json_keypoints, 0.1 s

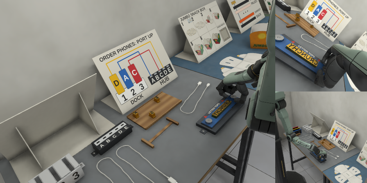R 217 -488 27, 3 -1 -100, 96 -29 3, 17, tips 22 31 129, 23 81 130, 8 52 89, -14 49 80. Base. Camera 115 357 660, 48 -68 -56, -86 -49 -14
{"arm": {"points": [213.5, -486.8, 147.2, 199.6, -482.6, 26.6, 235.1, -493.5, 27.9], "thumb": [22.3, 30.5, 128.8], "index": [22.9, 81.2, 129.9], "middle": [8.0, 52.5, 89.1], "ring": [-13.7, 48.7, 80.0]}, "base": [0.0, 0.0, 0.000]}

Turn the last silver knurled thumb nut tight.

{"arm": {"points": [195.7, -492.8, 145.4, 182.2, -488.6, 24.9, 216.9, -499.5, 26.1], "thumb": [23.1, 31.3, 128.5], "index": [22.7, 81.4, 130.5], "middle": [8.0, 52.3, 89.1], "ring": [-13.7, 48.7, 79.6]}, "base": [0.3, 0.0, 0.001]}
